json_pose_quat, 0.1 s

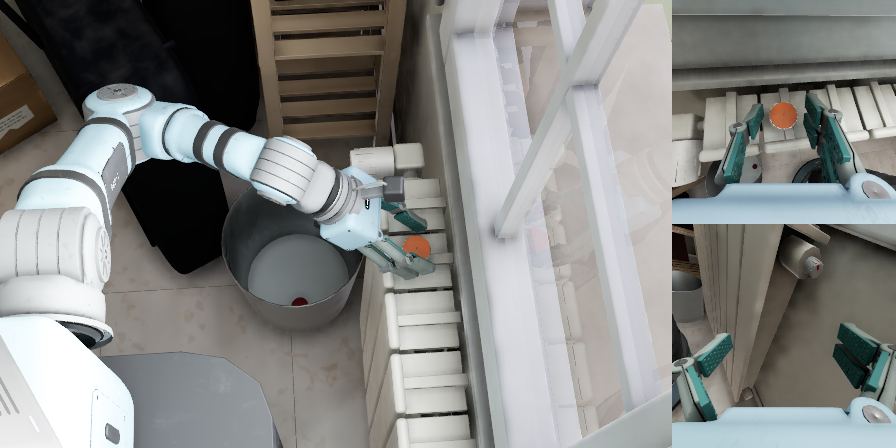R 375 -382 664, 61 73 -29, 78 -52 34, 120. L 415 301 803, 67 -15 -73, -12 -99 9, 52. Camera 286 -86 1844, 3 38 -93, 100 -7 0
{"right": {"position": [0.375, -0.382, 0.664], "rotation": [0.151, -0.655, -0.465, -0.576], "gripper": 0.120}, "left": {"position": [0.415, 0.301, 0.803], "rotation": [0.063, 0.929, -0.040, 0.363], "gripper": 0.052}}

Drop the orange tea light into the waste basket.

{"left": {"position": [0.415, 0.301, 0.804], "gripper": 0.024}}
